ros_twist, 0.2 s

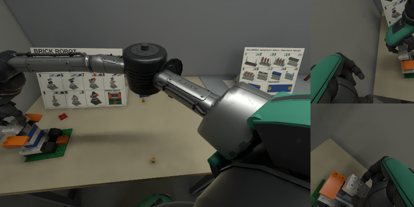R 552 188 149, 2 -1 -100, 41 91 0, 14, tips 17 26 124, 15 67 125, 6 45 63, -10 43 56, -22 42 51. L 435 307 297, -1 -1 -100, -100 -8 1, 21, tips 15 -21 124, 15 -72 125, 7 -43 74, -10 -40 66, -22 -39 60. Base. Head -34 40. Camera 108 -48 489, 57 -43 -69, -56 -82 5

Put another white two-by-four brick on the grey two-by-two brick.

right_twist: {linear: {x: 0.002, y: -0.001, z: 0.019}, angular: {x: 0.00, y: 0.00, z: 0.00}}
right_gripper: {position: 0.000}
right_thumb: {thumb_x: 0.000, thumb_y: 0.000, thumb_z: 0.000}
right_index: {index_x: 0.000, index_y: 0.000, index_z: 0.000}
right_middle: {middle_x: 0.000, middle_y: 0.000, middle_z: 0.000}
right_ring: {ring_x: 0.000, ring_y: 0.000, ring_z: 0.000}
right_little: {little_x: 0.000, little_y: 0.000, little_z: 0.000}
left_twist: {linear: {x: 0.000, y: 0.000, z: 0.000}, angular: {x: 0.00, y: 0.00, z: 0.00}}
left_gripper: {position: 0.021}
left_thumb: {thumb_x: 0.000, thumb_y: 0.000, thumb_z: 0.000}
left_index: {index_x: 0.000, index_y: 0.000, index_z: 0.000}
left_middle: {middle_x: 0.000, middle_y: 0.000, middle_z: 0.000}
left_ring: {ring_x: 0.000, ring_y: 0.000, ring_z: 0.000}
left_little: {little_x: 0.000, little_y: 0.000, little_z: 0.000}
cmd_vel: {linear: {x: 0.000, y: 0.000}, angular: {z: 0.00}}
head: {pan: 0.00, tilt: 0.00}
